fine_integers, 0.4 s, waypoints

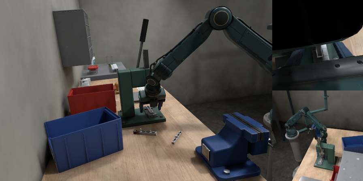R 536 141 49, 41 -42 -81, -71 -71 0, 76. Camera 12 929 418, 58 -76 -28, -81 -58 -9
53580,14081,4897,25710,-10638,8246,7575

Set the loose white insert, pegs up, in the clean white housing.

50179,15697,6637,28138,-6490,8266,7575
